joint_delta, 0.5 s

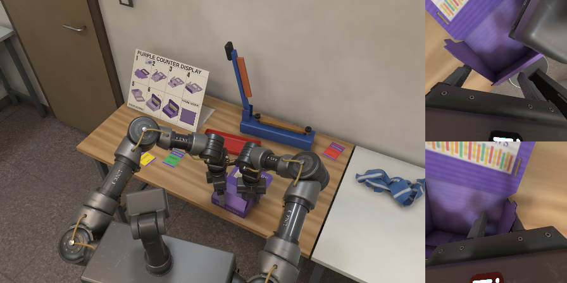R joints 107 13 -119 94 -65 14 157, 547 -137 14, 1 -3 -100, 21 -98 3, 43. L joints 110 -3 -115 85 -62 23 114, 525 -15 54, -1 -6 -100, -91 -40 4, 100. Torso joints 607. Base. Camera -301 -271 1244, 66 22 -72, 29 -96 -3

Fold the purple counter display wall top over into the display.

R493492496493501501496499 L498472483442487522480499
